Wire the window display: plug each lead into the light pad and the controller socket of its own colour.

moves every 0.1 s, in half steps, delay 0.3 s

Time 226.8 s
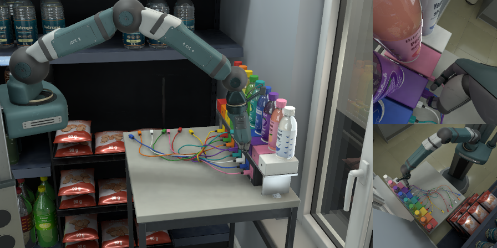C523 R549658582512579560505560420005t511534622i516564625m507545562e460555577

R413496565494464487500t502498501
R417500565494464487500m500500502
R420504566494464487500m500500502
R423504564494462487500m500500502
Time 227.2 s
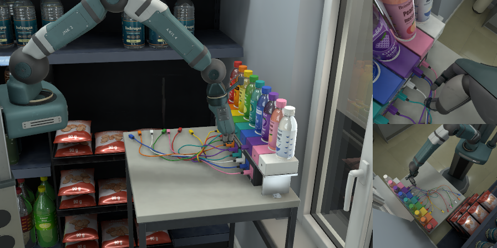C523 R533653589508580560522557421010t514529624i515565625m506544569e450540580

R425506564494462487500
R427506563495462489500m500500502
R429506562495464489500
R431506561494464487500
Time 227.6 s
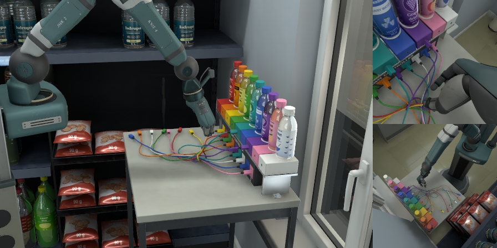C523 R519653600502581558544552427011t515529624i515565625m506543572e441531586

R432506559494464487500
R432508559494462487500
R434508560494462487500
R434508560496464486500
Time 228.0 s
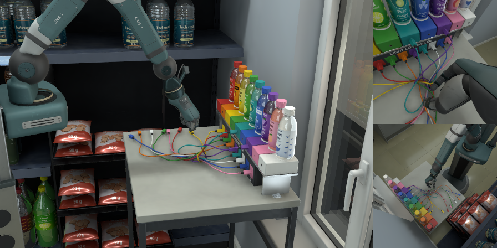C523 R502654614494584554569543441010t515529624i515565625m506543574e434526590

R434508558496464486500
R435510555496464486500
R437510556496462486500
R437512556496464486500
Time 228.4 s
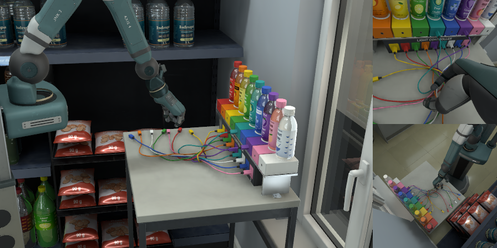C523 R488656625488587548586533460010t515529624i515565625m506543574e430524595

R437514554497464488500
R439516551497466488500
R442516547497466488500
R445520544497468488500
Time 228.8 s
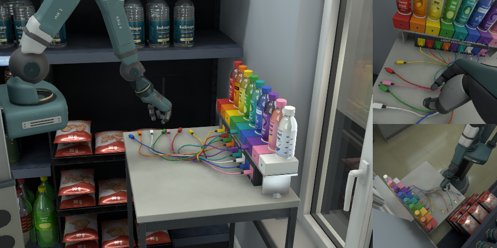C523 R475658635486590541596523483010t515529624i515565625m506543574e427523601

R447524543499470487500
R446532541500470489500
R445546539500470489500
R448558536500472489500
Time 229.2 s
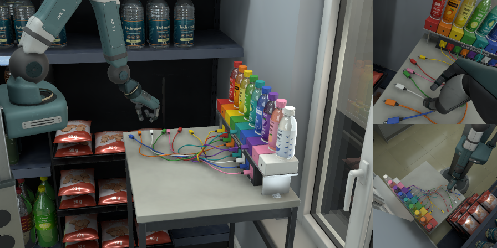C523 R464662644485592535599514506010t515529624i515565625m506543574e426525608

R456554530499478492500
R468540523499482494500
R481520513
hold
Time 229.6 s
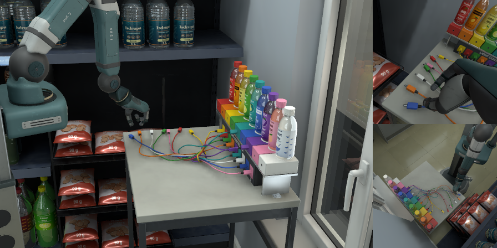C523 R453671651486594531596506526010t515529624i515565625m506543574e429533619

hold
R498500501
R498504501
R502518499503504501500
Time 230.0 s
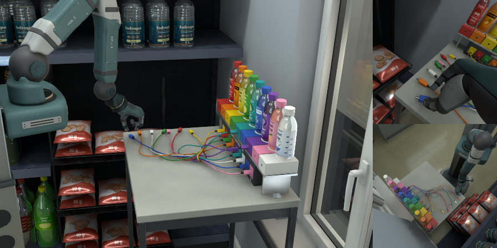C523 R449676654486595529594503534010t515529624i515565625m506543574e431539625

R504534498505506502500
R504540498505506502500
R502536499
R502520499
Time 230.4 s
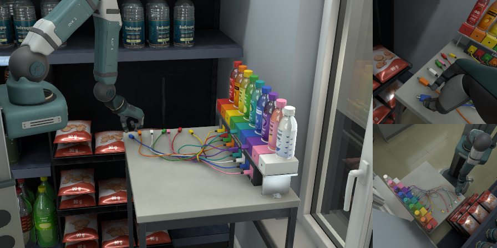C523 R449679654486594531594503533010t515529624i515565625m506543574e432540626

R501508497500500500500
Ri500501500
Rt500505500i500495500
Ri500496500
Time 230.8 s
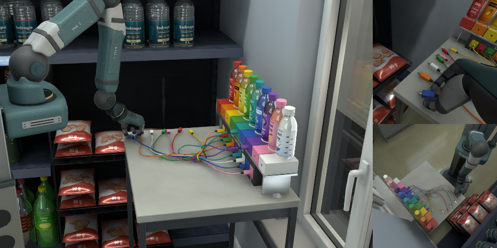C523 R450684654486594533595503531010t515529624i515564625m506543574e436547630

Rt500505500i500496500
Rt500505500i501495500
R498502501t500505500i501495500
Rt500501500i500499500
Rt501508497i501493497m500500499
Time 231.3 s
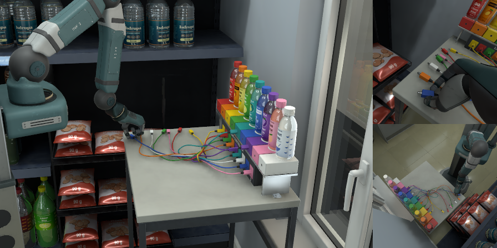C523 R450684654487594533595503531005t515533625i515561625m506543574e436548630

Rt501515494i502486494m500500497
Rt502520492i503481492
Rt502518493m500500497
R502488499501502502500m500500497
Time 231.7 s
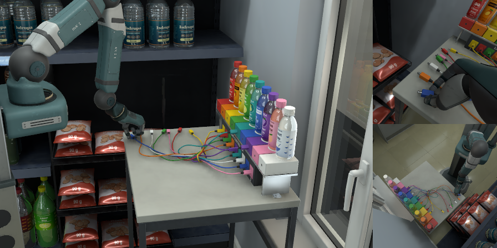C523 R450684654487594533595503531002t515534625i516560626m506543574e436547630

R511466500501508506500m500500497
R521440497503516512500t501514495i503485495m500500497
R527422492505524515500t500508497i502490497m500500497
R533422481505530517500t500507498i501492498m500500497
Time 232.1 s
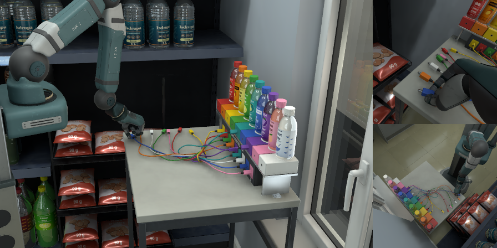C523 R450684654486594533595504530000t516536624i516559625m506544571e436547629

R536436469505534517500t500507498m500500497
R538450457505536515500m500500497
R536460453505536515500m500500497
R537464451506538515500m500501498
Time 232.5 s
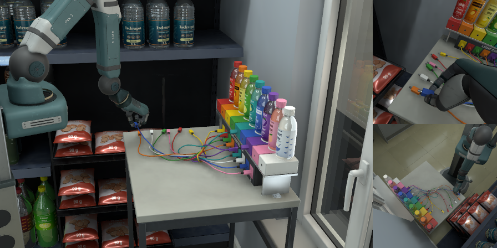C523 R455670652483591538598512515001t516535624i516559625m506544567e429532619

R536468449506538513500m500501498
R537470444506536513500
R535472445504536514500
R535474445506538513500
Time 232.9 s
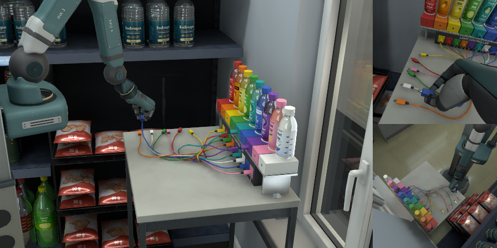C523 R462661644484587546597523490001t516535624i516559625m506544564e424524608

R536476443506538513500t500510497i501491497
R536476443506538513500t500508498i501493498
R539476444506538513500t500509497i501492497
R540478443505538511500
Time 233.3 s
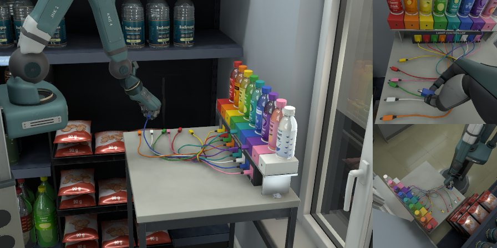C523 R469655634489584553588533467002t516535624i516559625m506545563e421520599

R542480442507538510500
R547482444507538510500t500508498
R552486444507538510500
R560490443507538510500
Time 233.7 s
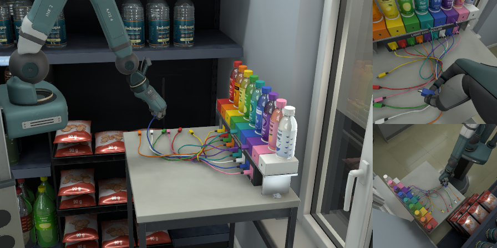C523 R477650623497581559573542446002t516535624i516559625m506545563e419517593

R569496443507538510500
R581504445507536510500t500510497i502490497
R593514448506534508500t500512496i502488496
R602524453505530507500t500514495i502487495
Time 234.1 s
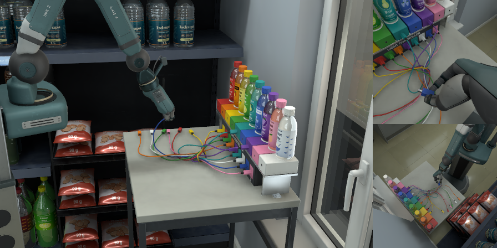C523 R487647613507578562553550431002t516535624i516559625m506545562e420517588

R606532458505526507500t501516494i503485494
R602532464504522505500t501517493i503483493
R593530472503518503500t501518493i503482493
R578524479503514503500
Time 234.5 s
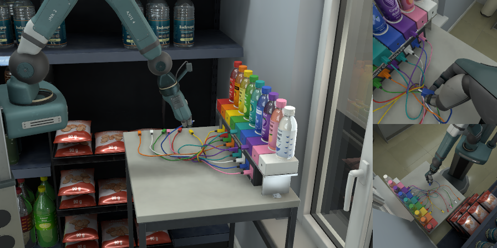C523 R503648604516576563534555424001t516535624i516559625m506545562e431524586

R563520485501510502500
R555516491501506502500
R554516498500504500500
R552514503
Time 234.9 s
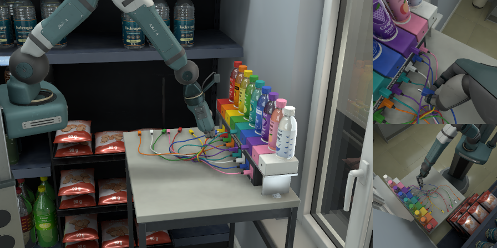C523 R525655598523575562519559421000t516536624i516559625m506545562e445534584

R546514506
R531510506
R517504503
R503500501500500500500t501514495i503485494
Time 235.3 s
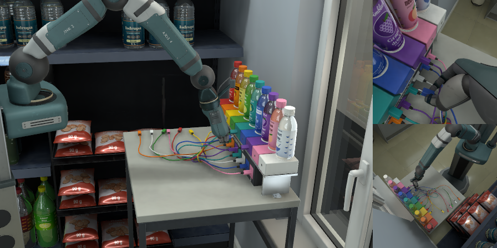C523 R536658597524575561516559421000t516536624i516559625m506545562e452542584

Rt500508498i502490497
Rt500506498i501492498
Rt500507498
R503500501501504502500
